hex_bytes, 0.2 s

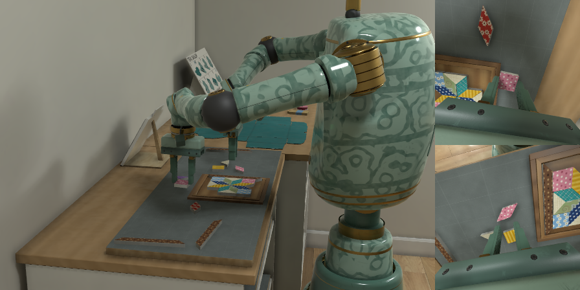R 52 522 1765, 0 100 -1, -17 -1 -99, 26. L -92 526 1541, -1 100 0, -97 -1 26, 36. Base. Camera 594, 0 27 96, 100 -1 0

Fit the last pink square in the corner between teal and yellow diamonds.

7915A77FE7F58007E9C2C79773B7F47F17EDC4DB6E800800800
